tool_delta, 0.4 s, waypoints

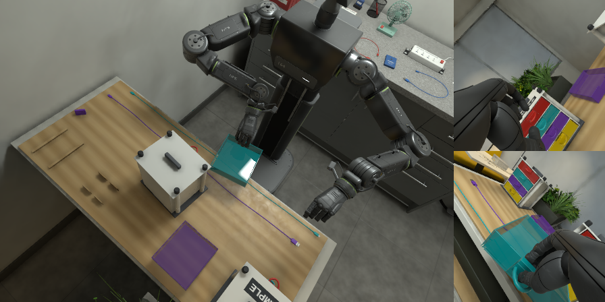R 200 901 578, -7 97 -22, -27 -23 -93, 4, tips 13 32 104, 18 49 106, 3 48 105, -11 47 102, -23 44 92. L 347 753 244, -34 86 -39, 74 50 45, 15, tips 14 -20 90, 14 -59 92, 5 -36 62, -8 -34 55, -18 -33 50. Base. Camera 1010, 12 85 51, 99 -14 0

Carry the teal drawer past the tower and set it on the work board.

R567559520499501498496t499531484i498475487m501490494r501495498l501498500 L500500500500500500500t500500500i500500500m500500499r500500499l501500499 B500500500
